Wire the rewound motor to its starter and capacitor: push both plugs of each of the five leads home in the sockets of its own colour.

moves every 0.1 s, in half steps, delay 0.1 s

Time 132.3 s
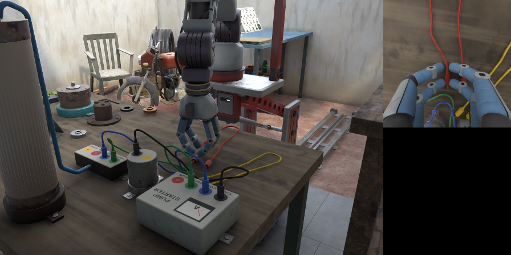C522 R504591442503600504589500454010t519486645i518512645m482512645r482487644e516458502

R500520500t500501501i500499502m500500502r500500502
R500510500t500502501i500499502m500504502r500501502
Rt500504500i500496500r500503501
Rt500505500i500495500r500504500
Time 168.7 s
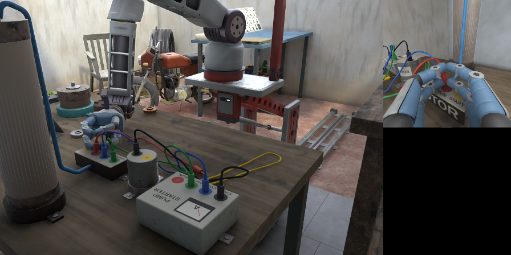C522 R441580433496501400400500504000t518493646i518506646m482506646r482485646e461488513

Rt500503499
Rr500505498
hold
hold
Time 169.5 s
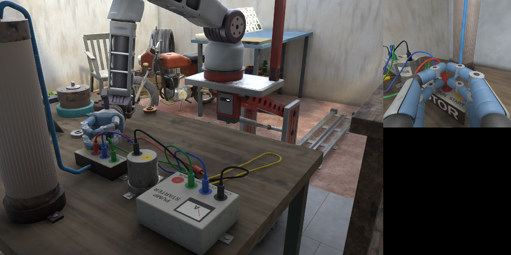C522 R441580433496501400400500504001t518490646i518507646m482508646r482485647e461488513

hold
hold
hold
hold
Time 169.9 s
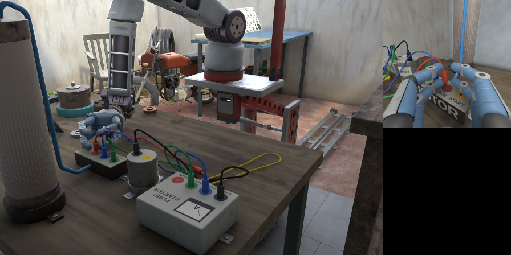C522 R441580433496501400400500504015t518485646i518515646m482516646r482484646e461488513

hold
R501502499
R506502497
R510500496
R509496495
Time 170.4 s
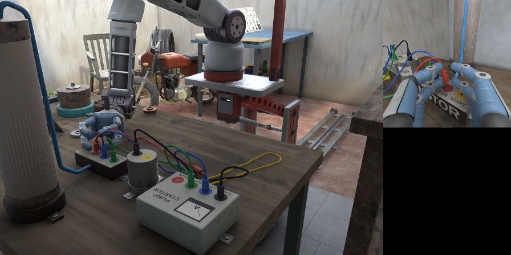C522 R442580433496501400400500504015t518485646i518515646m482516646r482484646e462488512

R503496492
R499496490
R499496490
hold
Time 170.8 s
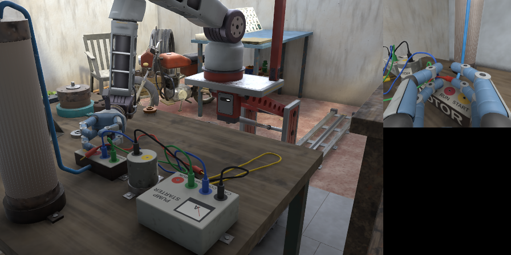C522 R442579432496501400400500504015t518485646i518515646m482516646r482484646e462487511

hold
Rt500501500i500499500m500499500r500501500
Rt500504500i500495500m500496500r500504500
hold
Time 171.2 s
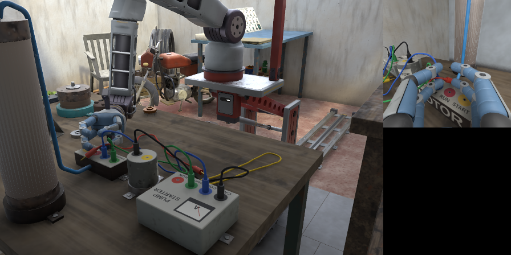C522 R442579431496501400400500504013t518486646i518514647m482515646r482486646e463487511

Rt500504500i500495500m500496500r500504500
Rt500504500i500495500m500495500r500504500
Rt500504500i500495500r500504500
Rt500504500i500495500m500495500r500504500
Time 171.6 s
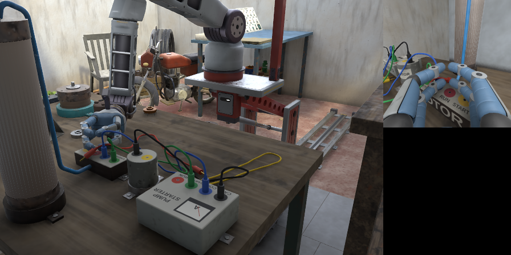C522 R442579431496501400400500504001t518491646i518508647m482510646r482490646e463487511

Rt500504500i500495500m500495500r500504500
Rt500504500i500495500m500495500r500504500
Rt500505500i500494499m500495500r500505500
Rt500506500i500494499m500494500r500505500
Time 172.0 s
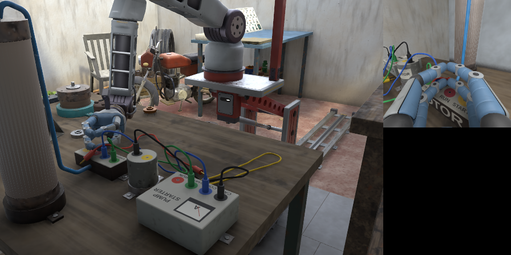C522 R442579431496501400400500504000t518493647i518506648m482507647r482493647e463487511

Rt500507499m500493499r500506499
Rt500506497i500491496m500493497r500507497
Rt500517491i500474486m500476487r500524487
Rt500528482i500459471m500462472r500539473
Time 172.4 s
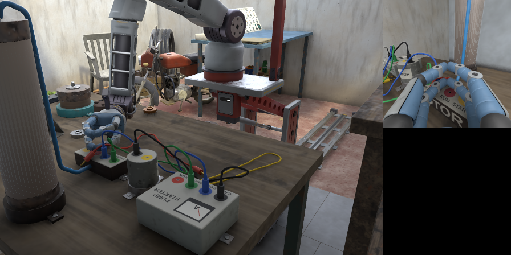C522 R442579431496501400400500504000t518495648i518506648m482505648r482494648e463487511

Rt500536473i500450457m500453458r500547459
Rm500453459
Rt500535474r500546460
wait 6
R501498504501500499500
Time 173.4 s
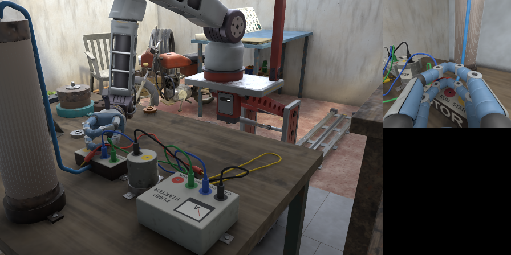C522 R442579431496501400400500504000t518497647i518506648m482504647r482495647e463487511

R500498508501502499500
R500498511501502499500
R501498513503502500500t500534475i500451458m500454460r500545461
R502494511507502507500t500523484i500463472m500465474r500534475
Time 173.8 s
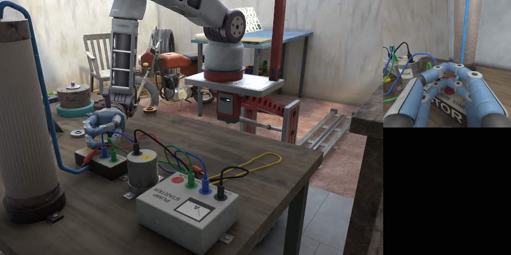C522 R442579433495502400400501505000t518497647i518506648m482504647r482495647e463485512

R504494510514500517500t500501495i500490491m500492492r500508492
R504494510517498528500t500485500i500512498m500513499r500487499
R504494510520498533500t500484500i500516500m500516500r500484500
R505494509521496535500
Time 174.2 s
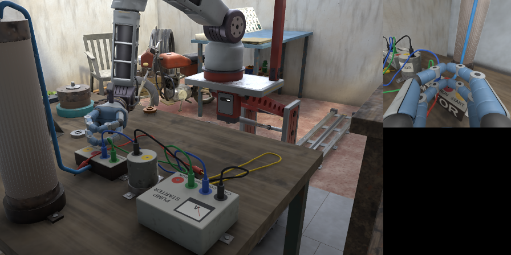C522 R443578435494513401402483504010t518486646i518512645m482512645r482488645e465478515

R507494507523494533500i500509501
R505496509521490532500t500499500i500503500m500503500r500497500
R505494509520488533500
R504494510520484533500
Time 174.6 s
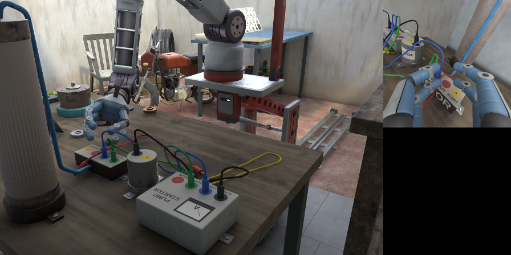C522 R444577437495526404408460494024t518480646i518520647m482520647r482480646e468470518

R504492510519480532500
R501492510516478529500
R501494510515476527500
R502494511516472526500
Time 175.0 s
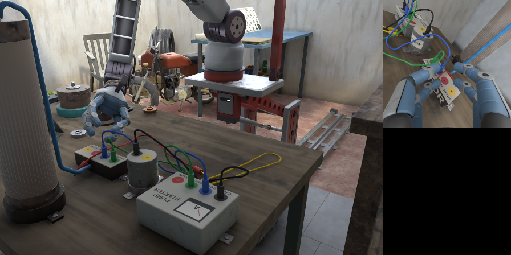C522 R445576439503538407421444475024t518480646i518520647m482520646r482480646e470465522

R501492510515470525500
R501490510513470523500
R501492510513468523500
R500490508513468523500
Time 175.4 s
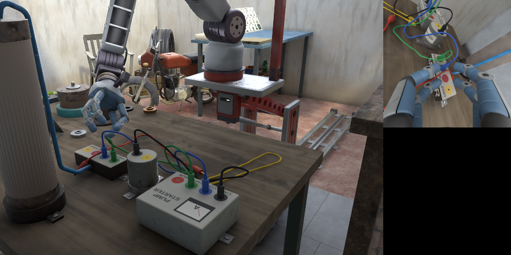C522 R446575442515548414440435453024t518480646i518520647m482520646r482480646e470461525

R501490507512468522500
R504490507513468520500
R505490509513468520500
R507490507513468520500
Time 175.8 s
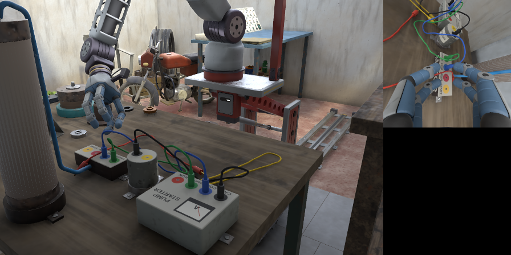C522 R447573444526559424463433436024t518480646i518520647m482520646r482480646e471458527

R508492506513468520500
R510494502515468522500
R513496502515468522500
R513496502513468523500
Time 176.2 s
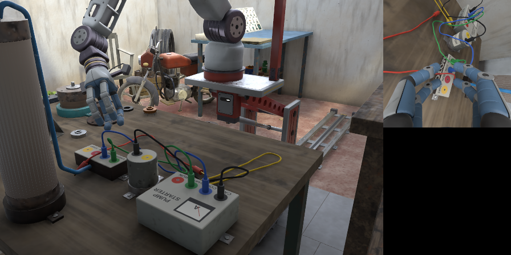C522 R449572445532571437489437423024t518480646i518520647m482520646r482480646e474456527

R513498499513468523500
R511502498515468522500
R511504498515468522500
R511506498515470522500
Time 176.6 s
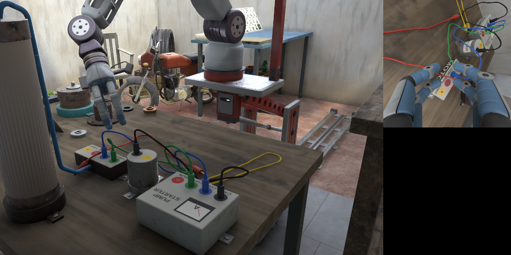C522 R451572445533580450514444418024t518480646i518520647m482520646r482480646e477455525

R511508498515470522500
R509510497515470522500
R507512499515470522500
R506512497513468523500
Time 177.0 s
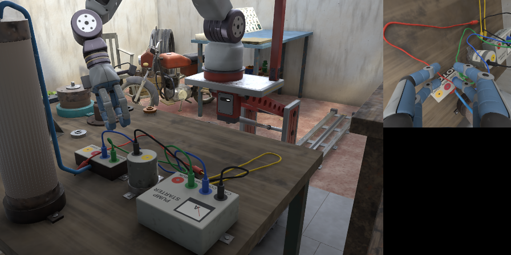C522 R453574445528590468542458420024t518480646i518520647m482520646r482480646e481456520

R504512499513468523500
R503512497513468523500
R503512497513470523500
R503512497513468523500
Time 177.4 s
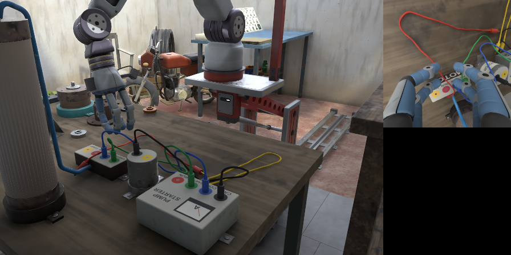C522 R453577445520596481563472427024t518480646i518520647m482520646r482480646e484457517

R501512499513468520500
R500514500513468520500
R499514499513468520500
R500512497512472519500
